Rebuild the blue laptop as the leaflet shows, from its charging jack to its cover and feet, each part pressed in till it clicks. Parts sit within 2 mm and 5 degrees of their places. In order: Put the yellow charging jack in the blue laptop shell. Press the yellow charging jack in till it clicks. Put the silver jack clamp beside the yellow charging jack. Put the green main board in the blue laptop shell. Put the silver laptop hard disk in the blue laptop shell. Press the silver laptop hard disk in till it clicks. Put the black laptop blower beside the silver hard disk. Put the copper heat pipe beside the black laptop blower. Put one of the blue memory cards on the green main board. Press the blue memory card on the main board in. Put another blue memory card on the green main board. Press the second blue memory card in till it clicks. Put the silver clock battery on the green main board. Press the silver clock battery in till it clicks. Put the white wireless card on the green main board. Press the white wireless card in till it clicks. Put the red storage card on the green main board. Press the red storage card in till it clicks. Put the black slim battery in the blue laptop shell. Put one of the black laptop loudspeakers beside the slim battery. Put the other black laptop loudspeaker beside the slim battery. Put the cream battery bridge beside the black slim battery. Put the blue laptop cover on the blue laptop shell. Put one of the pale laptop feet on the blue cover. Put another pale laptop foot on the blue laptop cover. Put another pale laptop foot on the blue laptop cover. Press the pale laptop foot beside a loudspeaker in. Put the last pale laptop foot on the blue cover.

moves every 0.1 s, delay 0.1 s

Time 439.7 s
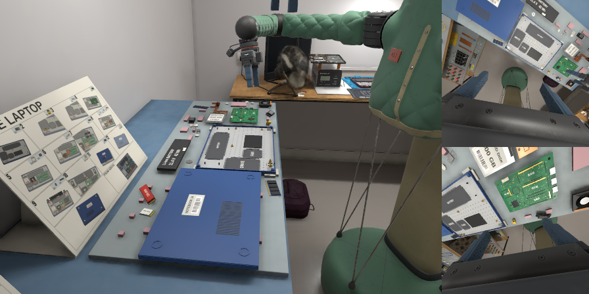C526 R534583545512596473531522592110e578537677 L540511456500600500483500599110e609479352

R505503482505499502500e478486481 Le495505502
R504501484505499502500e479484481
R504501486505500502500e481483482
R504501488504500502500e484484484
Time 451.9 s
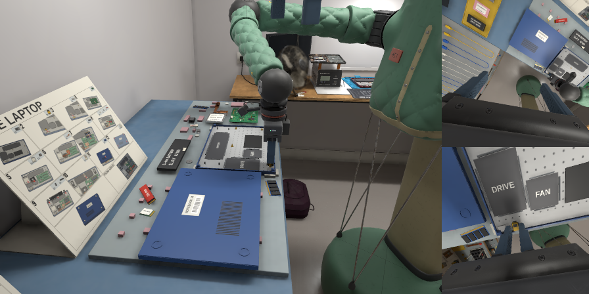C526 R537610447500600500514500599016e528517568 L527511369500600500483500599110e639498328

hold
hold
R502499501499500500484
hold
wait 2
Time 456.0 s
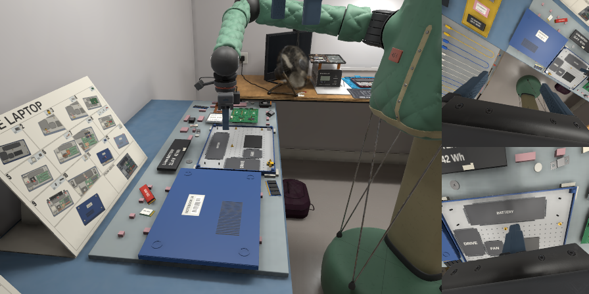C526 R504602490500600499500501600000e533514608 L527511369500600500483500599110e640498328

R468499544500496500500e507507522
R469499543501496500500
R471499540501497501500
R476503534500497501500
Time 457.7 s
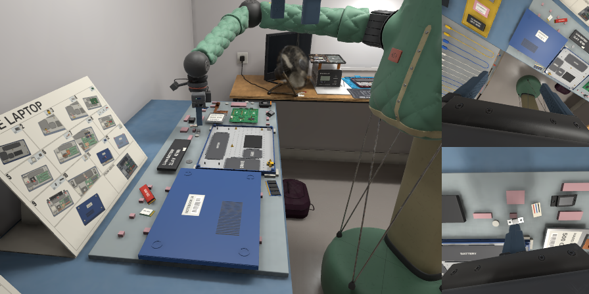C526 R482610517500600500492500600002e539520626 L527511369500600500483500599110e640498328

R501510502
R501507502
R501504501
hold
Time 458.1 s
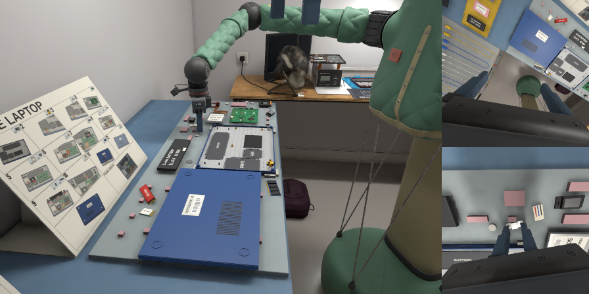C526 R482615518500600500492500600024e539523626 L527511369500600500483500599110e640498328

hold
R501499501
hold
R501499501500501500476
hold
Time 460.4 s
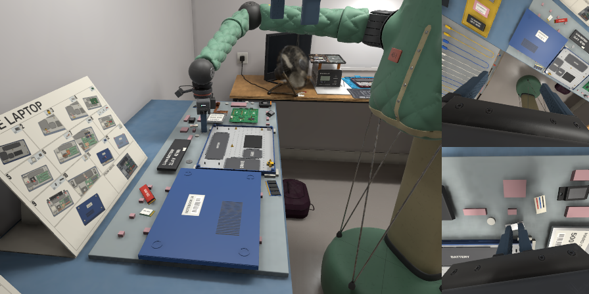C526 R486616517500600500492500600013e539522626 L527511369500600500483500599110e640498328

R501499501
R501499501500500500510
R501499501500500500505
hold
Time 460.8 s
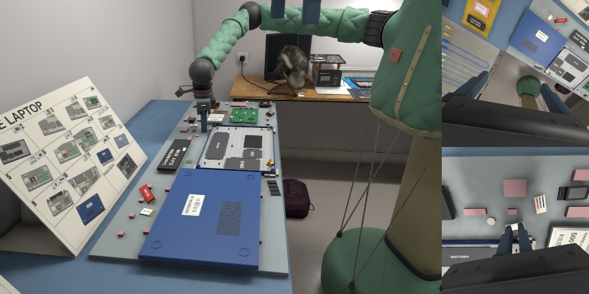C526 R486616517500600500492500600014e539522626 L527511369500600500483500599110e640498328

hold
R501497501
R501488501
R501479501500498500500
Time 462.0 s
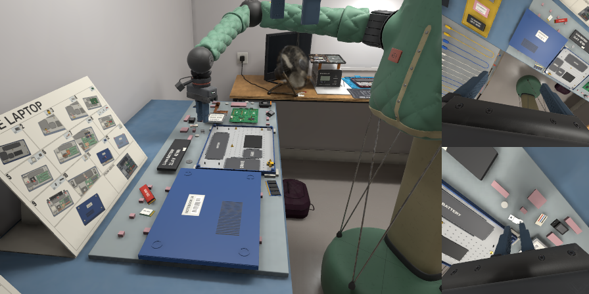C526 R485606517500600500422500562018e540519628 L527511369500600500483500599110e640498328

R500499501500459500500
R499498501500463501500
R500501501500471501500e496505493
R500503501500479500500
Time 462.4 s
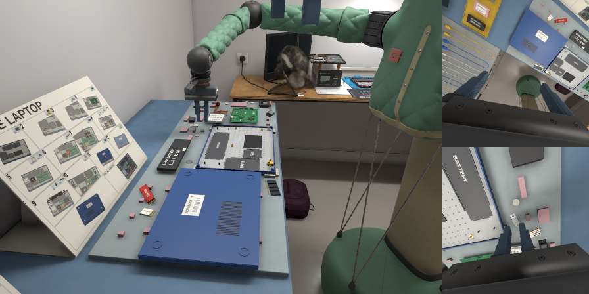C526 R484606517500600500400500508018e540521628 L527511369500600500483500599110e640498328

R500506501500488500500
R501508501500495500500
R501506501
hold
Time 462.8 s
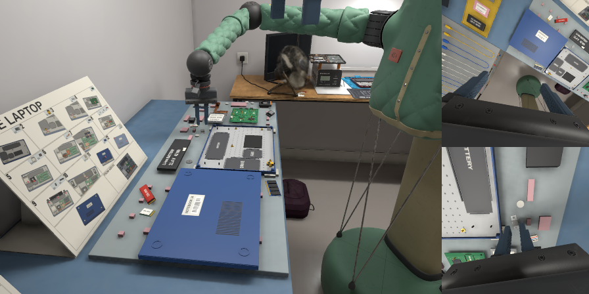C526 R484609517500600500400500492018e539522627 L527511369500600500483500599110e640498328

R501500501
hold
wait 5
R501507501500497500506
R501514501500495500500
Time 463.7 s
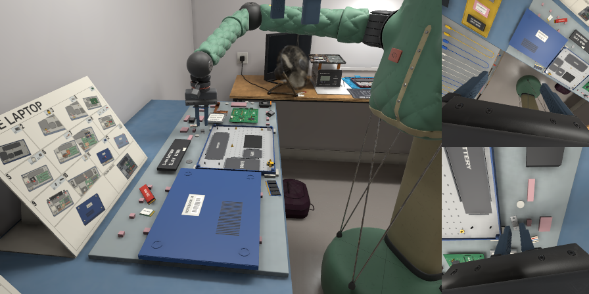C526 R484610517500600500400500492018e539523627 L527511369500600500483500599110e640498328

R501514501
R501509501
hold
R501500501
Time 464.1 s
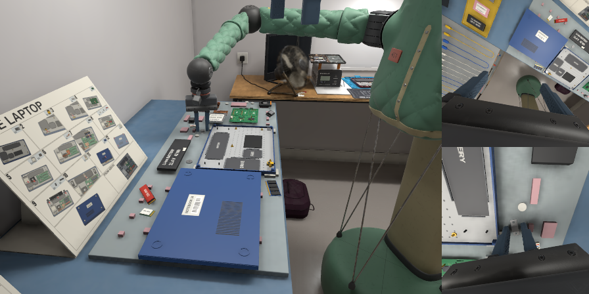C526 R484616517500600500401500488024e539526627 L527511369500600500483500599110e640498328

hold
hold
R501499501499500500476
hold
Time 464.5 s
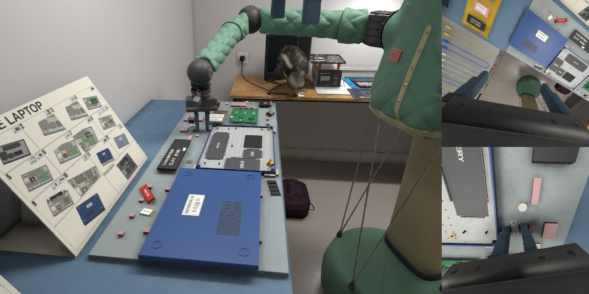C526 R484616517500600500401500488024e539526627 L527511369500600500483500599110e640498328

hold
hold
R501498501
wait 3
R501487501e497495493
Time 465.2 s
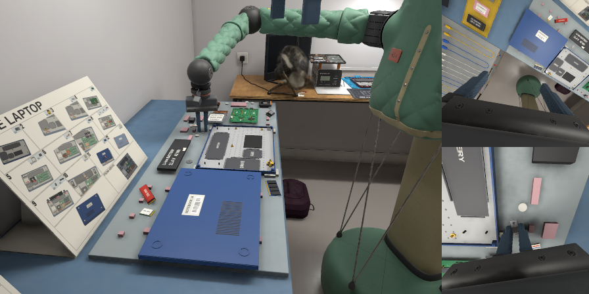C526 R484616517500600500401500488013e539527627 L527511369500600500483500599110e640498328

R502476500
R505469496
R510469490500501500500
R518476478500502500500e493491483
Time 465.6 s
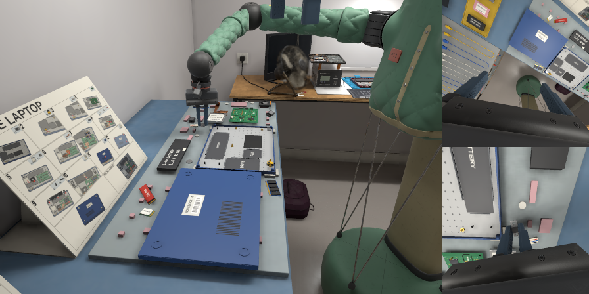C526 R485608516500600500401500488013e539522627 L527511369500600500483500599110e640498328

R525488467501503500500e489494474
R529495461501504500500e487498469
R532498458500505500500e487500467
R532498458499505500500e487501465
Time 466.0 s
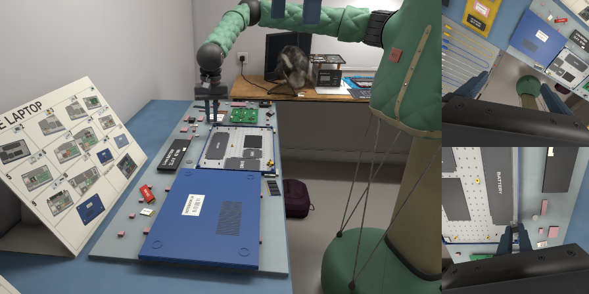C526 R493602505500600500400500492013e536518619 L527511369500600500483500599110e640498328

R533498458499505499500e487503462
R533498457500505499500e487504459
R534499457500504500500e488503457
R534498456500504500500e489503456
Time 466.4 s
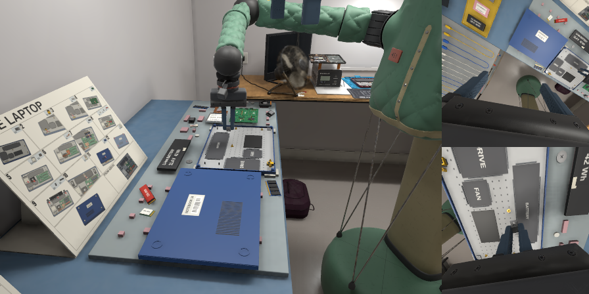C526 R509602484500600500400500500013e532517605 L527511369500600500483500599110e640498328

R533498457499505500500e491502456
R532498457499505500500
R532498458499505500500
R530498461500504500500
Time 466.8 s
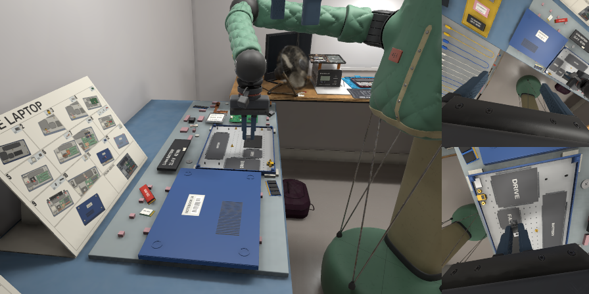C526 R524601464500600500400500507013e529515587 L527511369500600500483500599110e640498328

R527501465500504500500e496505458
R520507475e498506467
R513512486499501500500
R506513495499501500500
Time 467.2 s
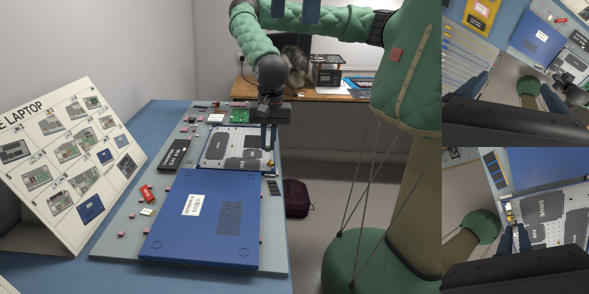C526 R535603449500600501401500513013e528516572 L527511369500600500483500599110e639498328

R502509499
R502505501
R502502501
hold
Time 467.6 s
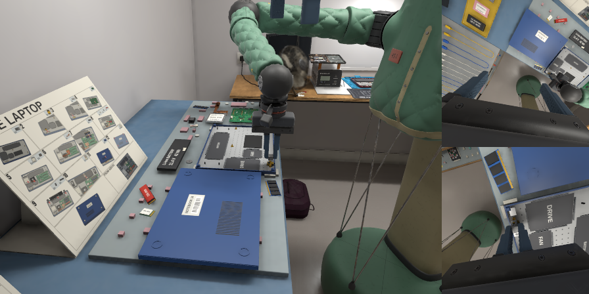C526 R537608448500600500401500514013e527519569 L527511369500600500483500599110e639498329

hold
hold
hold
R500502501
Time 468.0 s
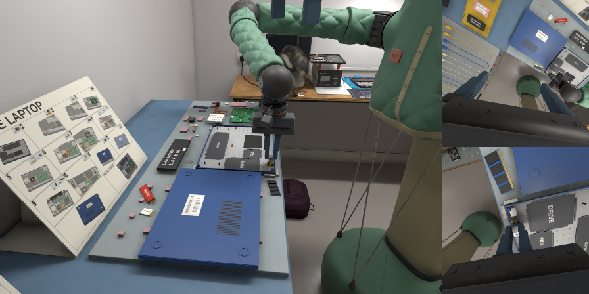C526 R537608447500600500401500514013e527519569 L527511369500600500483500599110e639498328

R500505501
R500506501
R501505501
R501503501
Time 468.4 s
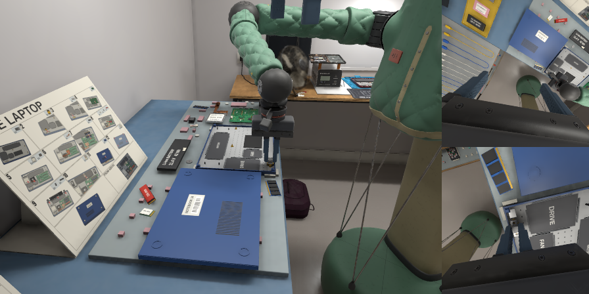C526 R537611447500600500401500514013e527521569 L527511369500600500483500599110e639498328

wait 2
R501501501
R501503501
R501505501
R501507501
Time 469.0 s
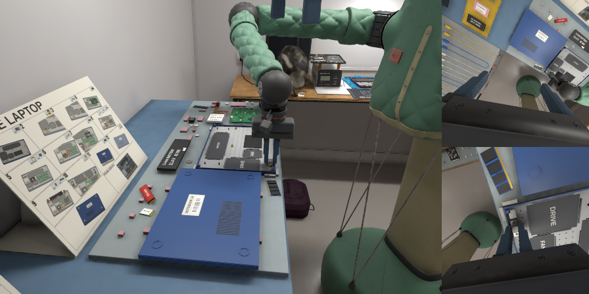C526 R537612447500600500401500514013e527522569 L527511369500600500483500599110e639498328

R501508501
hold
R501505501
R501502501
R501499501
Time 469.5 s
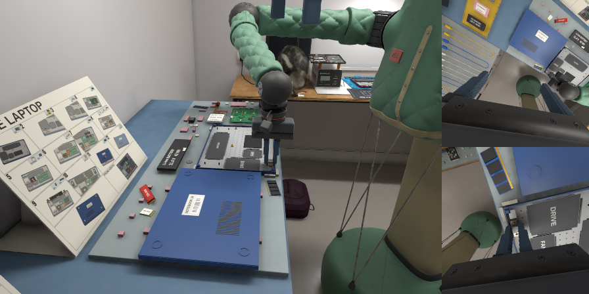C526 R537612447500600500401500514013e527522569 L527511369500600500483500599110e639498329

R501498501
R501497501
hold
hold
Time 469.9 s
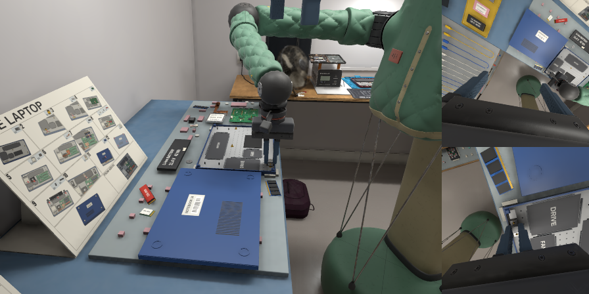C526 R537612447500600500401500514013e527522569 L527511369500600500483500599110e639498329

hold
R501497501500500500540
R501497501500500500540
R501497501500500500540
R501498501501500500540
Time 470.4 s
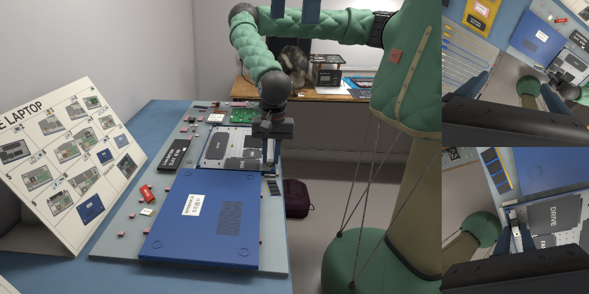C526 R537612447500600500401500514032e527522569 L527511369500600500483500599110e639498328

R500499501500500500540
R500499501500500501538
hold
hold
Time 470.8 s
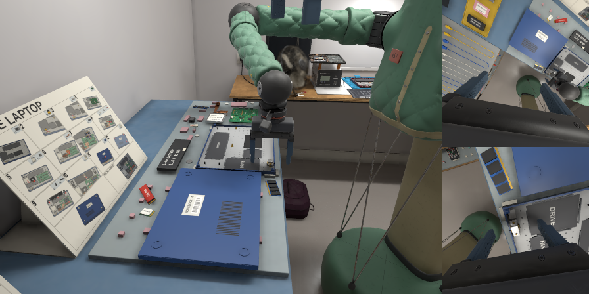C526 R537612447500600500401500514095e527522569 L527511369500600500483500599110e639498328

R501497502e500500495
R501488502
R501478504
R500476512
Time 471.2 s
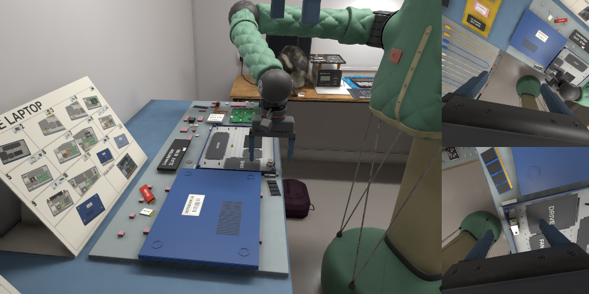C526 R537610448500600500401500514095e527519569 L527511369500600500483500599110e639498328

R498479522
R496487536e502496531
R495495547e503500541
R494498553e505502547
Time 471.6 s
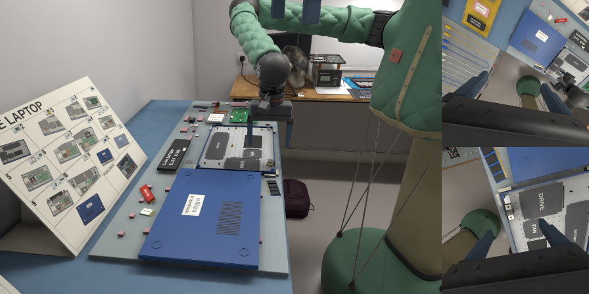C526 R535601457499600500401499514095e528515579 L527511369500600500483500599110e639498328

R495498553e508501546
R494498553e510502547
R494498552e512502548
R494498553e514502546
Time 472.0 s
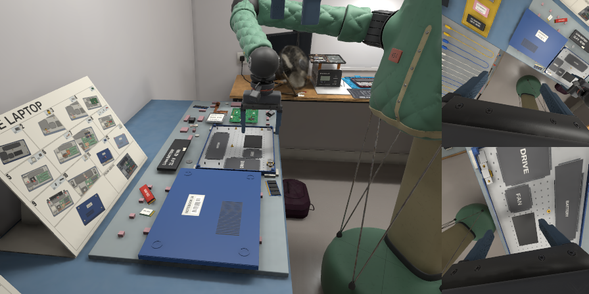C526 R532601480500600500401500514095e532514602 L527511369500600500483500599110e640498328

R494499554e516504547
R494498553e518504547
R494498555e521504547
R494498554e522505544
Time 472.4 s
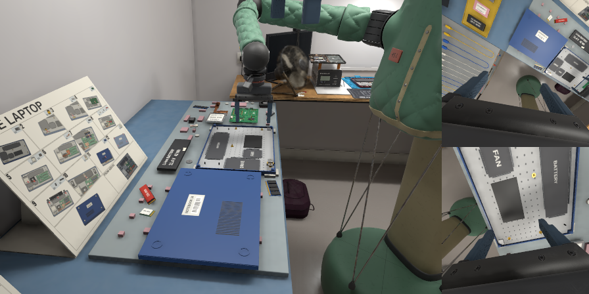C526 R528601503499600500401499514095e539514625 L527511369500600500483500599110e640498328

R494498553500500500500e524505543 L501498501
R494498554e527505544
R494498552e527507540
R495499549e525507533
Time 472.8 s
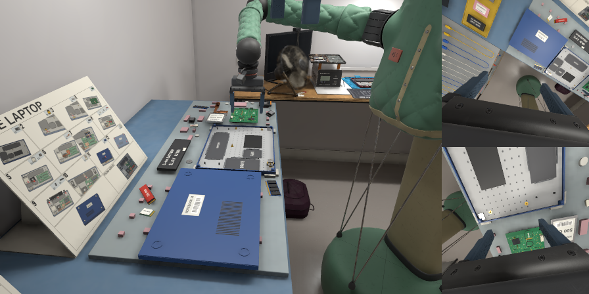C526 R525600526500600499401500514095e551515647 L527511369500600500483500599110e640498328

R496502542e522506528
R497508531e514508517
R498513518e505509507
R499513508
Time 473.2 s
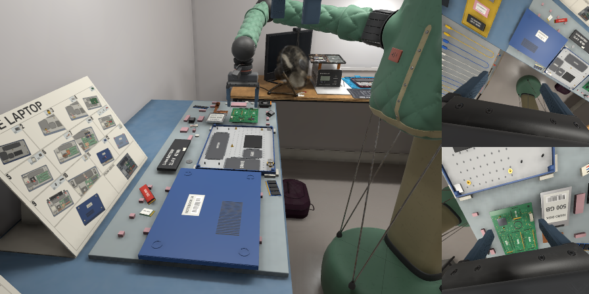C526 R523602544500600500401500514095e562518661 L527511369500600500483500599110e640498328

R500510503
R501505501
R501502501
hold
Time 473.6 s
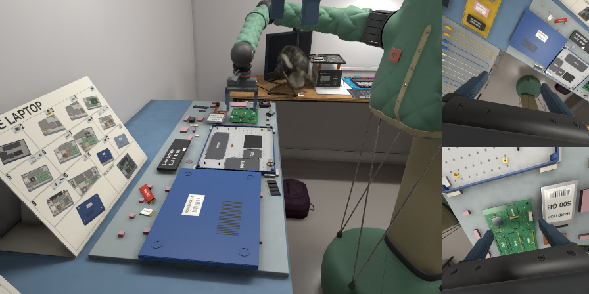C526 R522607546500600500401500514095e563520662 L527511369500600500483500599110e639498328

hold
hold
R501507500
R501514500
